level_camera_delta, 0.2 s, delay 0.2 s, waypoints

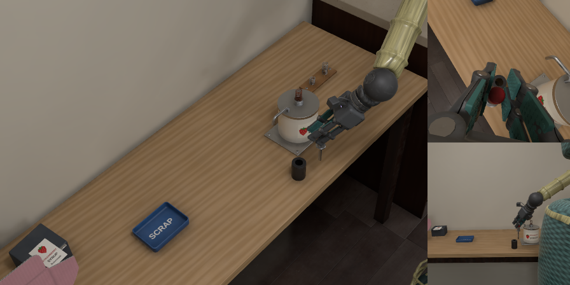R 200 1300 1228, -65 76 2, 3 0 100, 20. Base. Camera 1502, -5 73 68, 100 7 0

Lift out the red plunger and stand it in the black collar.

R444524520500500500490 B500500500
